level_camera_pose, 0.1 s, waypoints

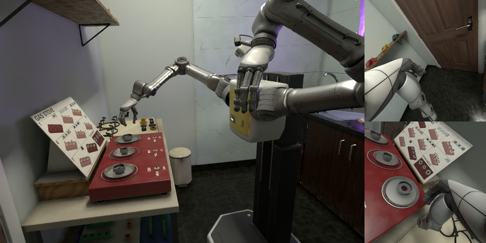R -341 384 1319, 0 100 0, -78 0 -63, 46, tips 14 20 134, 25 82 135, 7 82 135, -11 44 71. L 171 128 591, 0 100 0, 53 0 85, 104, tips 9 10 133, 25 -112 135, 6 -113 135, -11 -113 131. Base. Camera 535, -1 28 96, 100 4 0
R415596580500600500422500437046t500500500i500500500m500500500r500500500 L543532398500600500553500585104t500500500i500500500m500500500r500500500 B500500500

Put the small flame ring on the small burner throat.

R414599600500600500413501451046t500499500i500499500m500500501
